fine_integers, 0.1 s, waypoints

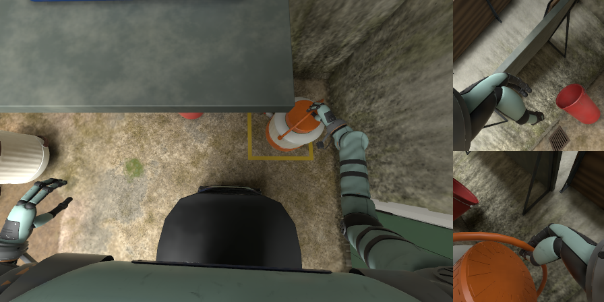R 585 -327 409, 51 26 -82, 74 36 57, 0, tips 11 39 102, 17 36 103, 3 37 103. L 240 430 636, 56 -10 -82, -81 14 -57, 45, tips 13 -11 104, 18 -68 105, 3 -69 105. Base. Camera 306 2 1029, 14 3 -99, 4 -100 -2
58469,-32709,40946,14488,23225,7269,0,1090,3853,10171,1725,3606,10283,330,3710,10314,24043,42963,63612,-17257,20479,-6407,4504,1281,-1076,10436,1759,-6817,10512,331,-6861,10542,0,0,0

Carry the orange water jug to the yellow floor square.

60161,-32295,35518,14633,23336,7023,0,1708,6644,8352,1525,1882,9149,425,2897,9789,23990,42987,63572,-17256,20485,-6420,4509,1302,-977,10434,1753,-6881,10479,334,-6821,10473,-41,-91,-10
